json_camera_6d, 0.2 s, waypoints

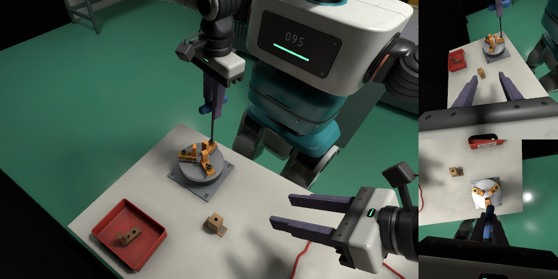R 10 -73 611, -2 65 76, -63 -60 49, 17. L 152 140 471, -59 9 80, 69 -46 56, 60. Base. Camera 634, 2 -65 -76
{"right": {"position": [0.010, -0.073, 0.611], "rotation": [-0.777, 0.467, -0.422, -0.629, -0.599, 0.495], "gripper": 0.017}, "left": {"position": [0.152, 0.140, 0.471], "rotation": [-0.421, -0.882, -0.211, 0.687, -0.462, 0.561], "gripper": 0.060}, "base": [0.000, 0.000, 0.000]}

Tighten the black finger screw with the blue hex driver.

{"right": {"position": [0.009, -0.073, 0.611], "rotation": [-0.778, 0.466, -0.422, -0.628, -0.600, 0.495], "gripper": 0.000}, "left": {"position": [0.152, 0.139, 0.471], "rotation": [-0.432, -0.876, -0.213, 0.683, -0.472, 0.558], "gripper": 0.060}, "base": [-0.001, 0.000, 0.001]}
